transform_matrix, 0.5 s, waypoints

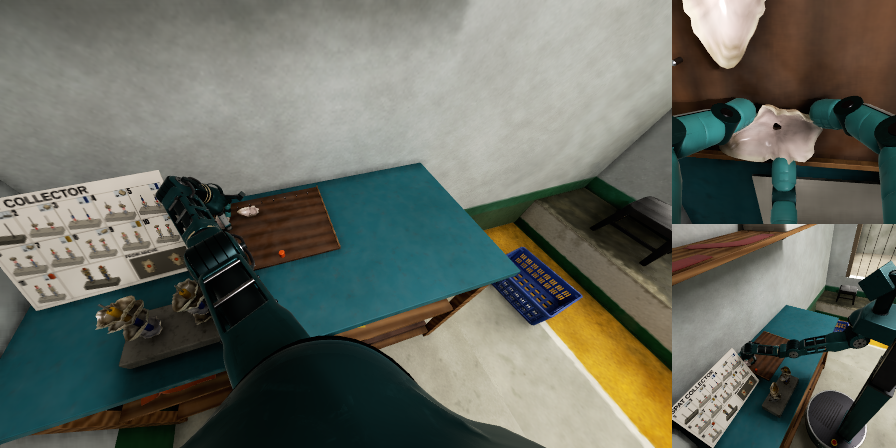R 654 339 31, 13 8 -99, -93 36 -10, 44, tips 0 -31 153, 25 14 153, -27 15 153. Base. Camera 107 -7 626, 64 -6 -77, -10 -100 0
matrix: -0.350 -0.927 0.135 0.654 -0.929 0.363 0.080 0.339 -0.123 -0.097 -0.988 0.031; gripper: 0.044; thumb: 0.000 -0.031 0.153; index: 0.025 0.014 0.153; middle: -0.027 0.015 0.153
base: 0.000 0.000 0.000

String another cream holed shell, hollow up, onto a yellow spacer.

matrix: -0.350 -0.927 0.135 0.654 -0.929 0.363 0.080 0.339 -0.123 -0.097 -0.988 0.061; gripper: 0.026; thumb: 0.000 -0.023 0.151; index: 0.016 0.010 0.150; middle: -0.017 0.010 0.150
